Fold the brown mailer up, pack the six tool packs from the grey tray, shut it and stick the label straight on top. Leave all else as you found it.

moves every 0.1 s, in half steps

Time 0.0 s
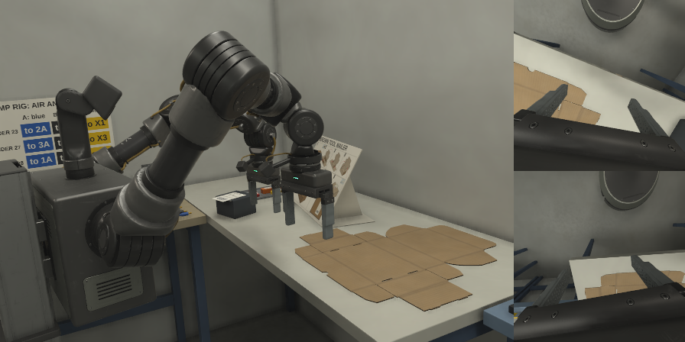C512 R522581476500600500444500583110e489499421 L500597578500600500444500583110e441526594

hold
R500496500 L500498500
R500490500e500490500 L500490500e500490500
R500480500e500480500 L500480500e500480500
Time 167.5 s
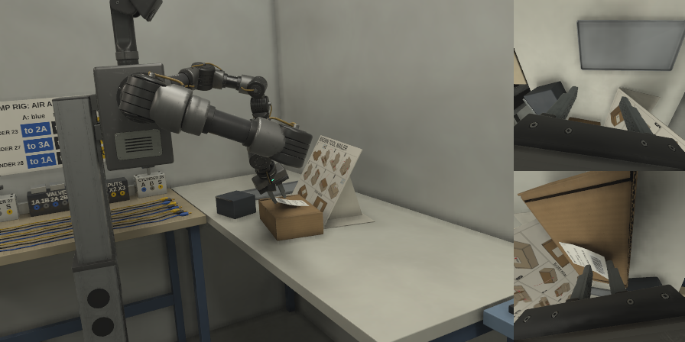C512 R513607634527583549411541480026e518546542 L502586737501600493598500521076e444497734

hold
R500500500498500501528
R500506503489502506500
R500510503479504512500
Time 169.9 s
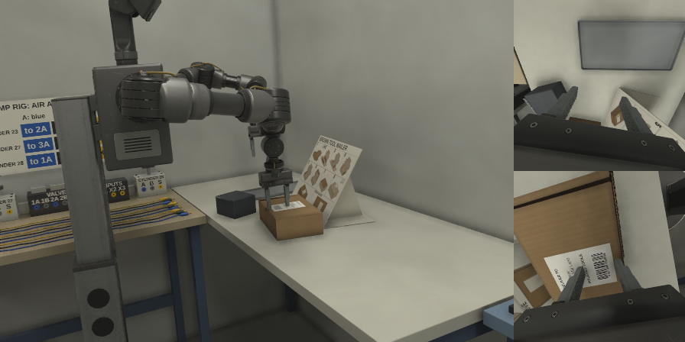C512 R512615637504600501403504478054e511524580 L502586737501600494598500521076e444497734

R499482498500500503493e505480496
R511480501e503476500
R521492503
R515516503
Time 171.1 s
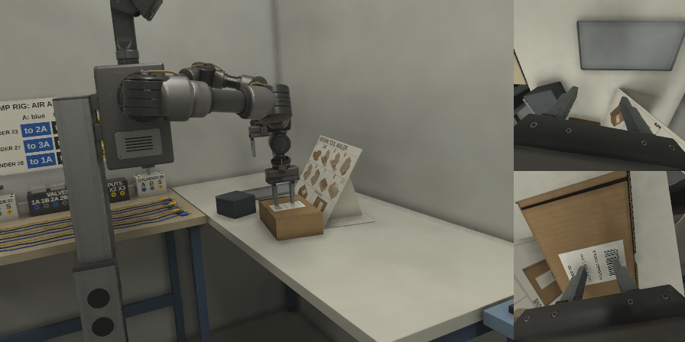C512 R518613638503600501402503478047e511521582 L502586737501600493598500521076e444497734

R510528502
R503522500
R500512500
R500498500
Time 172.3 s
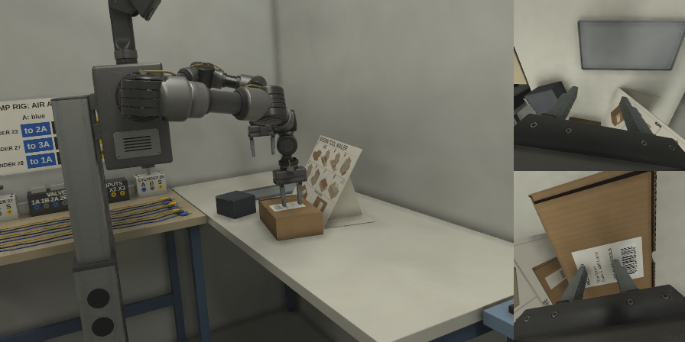C512 R524614639503600501402503478046e508522585 L502586737501600494598500521076e444497734

R499480498
R499440493500500500540e520452481
R504412476499500498540e528416472
R503408453497500500540e530404457
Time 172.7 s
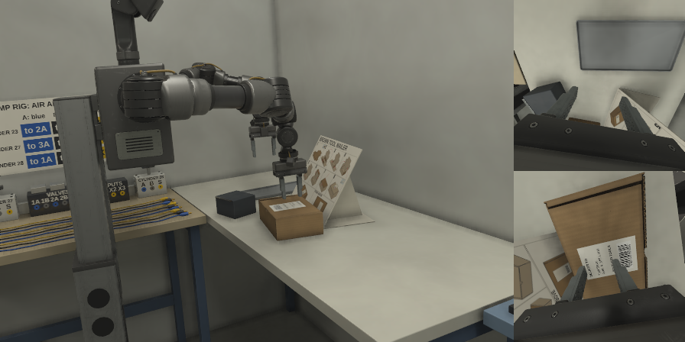C512 R524605638503600500403503478052e512513581 L503587737501600493598501521076e444497734

R504418429494500502540e531404443
R506432412493500504533e528416436
R510442411493500504500
R509450420493500504500
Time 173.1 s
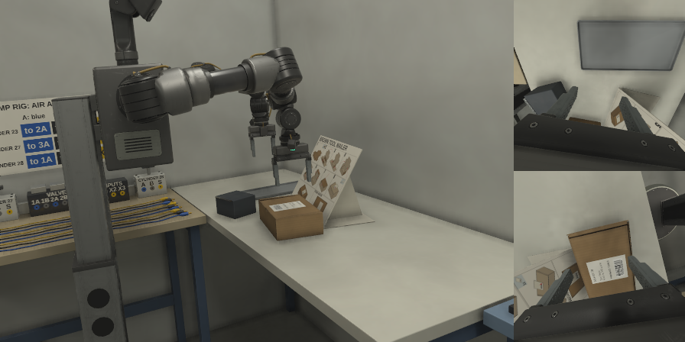C512 R525590622503600496403502478100e518496568 L502586737501600493598500521076e444497734

R506460438494500502500e512456451
R502470455496500501500e503456469
R501484476e498472488
hold
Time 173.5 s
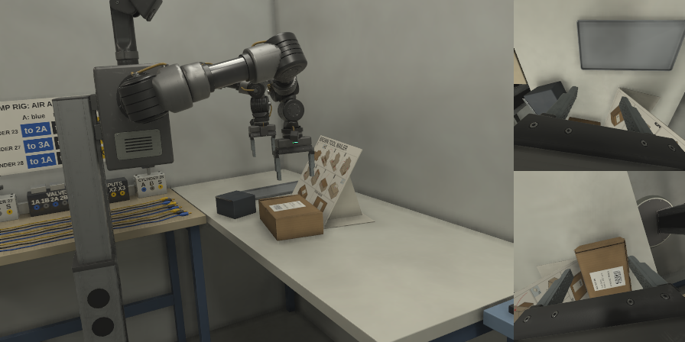C512 R526583612502600494403500478100e519489561 L502586737501600493598500521076e444497734

hold
R500502500
hold
hold
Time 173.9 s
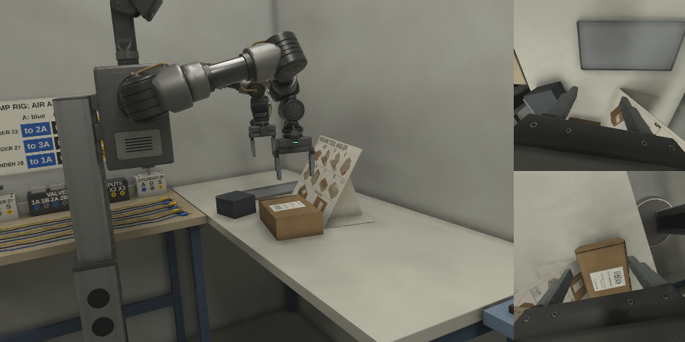C512 R527584612501600493403500478100e519488561 L502586737501600493598500521076e444497734

hold
hold
hold
hold
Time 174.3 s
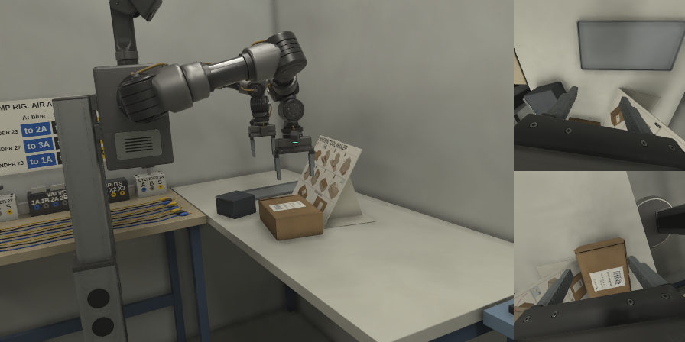C512 R526584612502600493403500478100e519488561 L502586737501600493598500521076e444497734

hold
hold
hold
hold
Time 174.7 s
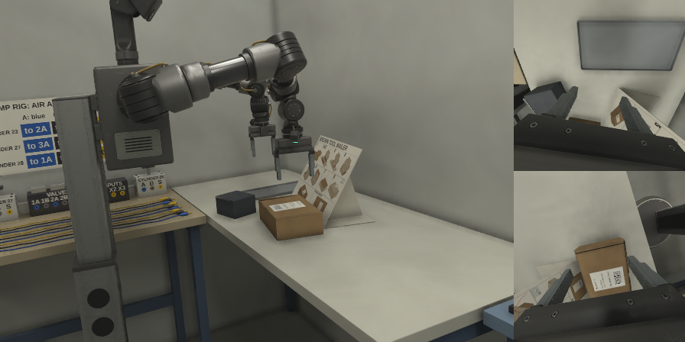C512 R526584612502600493403500478100e519488561 L502586737501600493598500521076e444497734

hold
hold
hold
hold
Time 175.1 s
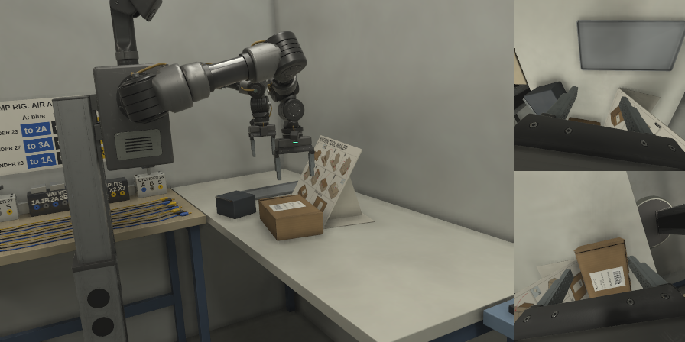C512 R526584612502600493403500478100e519489561 L502586737501600493598500521076e444497734

done
